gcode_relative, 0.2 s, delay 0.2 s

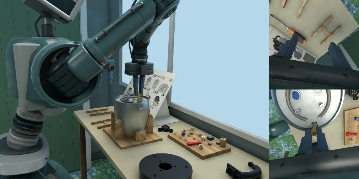R 366 -31 1001, -1 1 -100, 100 0 -1, 13. L 346 333 986, 0 0 -100, -50 87 0, 72. Base. Camera -63 -829 1207, 45 87 -21, 89 -46 1

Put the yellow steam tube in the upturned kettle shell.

T1 G91 G1 X0.0 Y-0.1 Z-4.9 A0.0 B0.0 C0.0 S8.9
